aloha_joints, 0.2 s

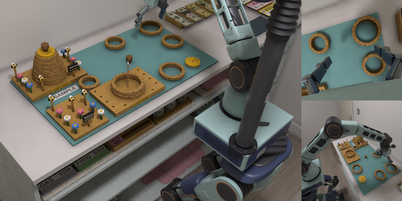R joints 18 47 3 71 3 49 -18, 685 -173 108, 24 1 -97, 0 -100 -1, 138. Torso joints 313. Base. Camera -430 916 1021, 52 -53 -67, -68 -73 5
[0.317, 0.815, 0.048, 1.234, 0.055, 0.860, -0.316, 1.00, 0.313, 0.000, 0.000, 0.000]

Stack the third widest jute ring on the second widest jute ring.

[0.359, 0.935, 0.057, 1.070, 0.061, 0.865, -0.363, 1.00, 0.313, 0.000, 0.000, 0.000]
